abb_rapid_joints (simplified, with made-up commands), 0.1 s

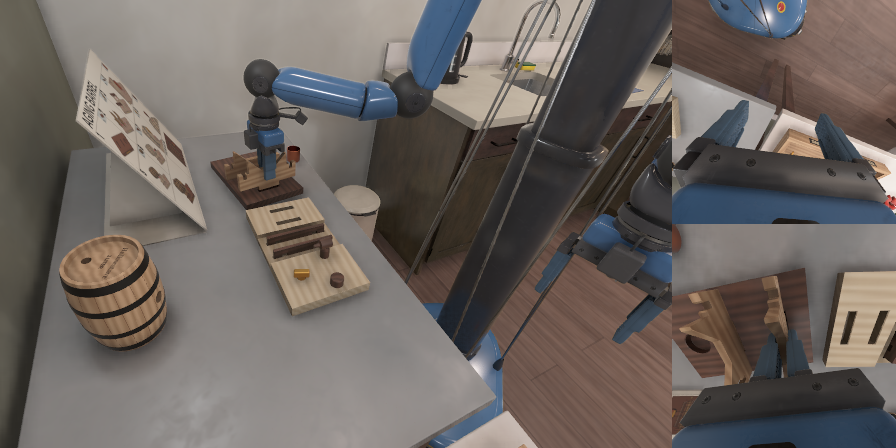R joints 36 5 94 0 -99 -32, 393 -442 65, -1 0 -100, 6 100 0, 14. L joints 2 -27 139 0 -105 0, 284 223 158, 12 0 -99, -3 100 0, 94. Torso joints 830. Base. Camera 763 213 515, -54 -56 -63, -77 63 9
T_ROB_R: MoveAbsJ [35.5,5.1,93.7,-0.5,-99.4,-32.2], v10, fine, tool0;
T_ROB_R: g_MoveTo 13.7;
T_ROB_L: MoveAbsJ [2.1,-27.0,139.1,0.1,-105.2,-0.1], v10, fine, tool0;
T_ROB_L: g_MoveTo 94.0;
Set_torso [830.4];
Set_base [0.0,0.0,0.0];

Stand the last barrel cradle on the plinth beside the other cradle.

T_ROB_R: MoveAbsJ [35.5,5.0,92.8,-0.5,-98.4,-32.2], v40, fine, tool0;
T_ROB_R: g_MoveTo 0.2;
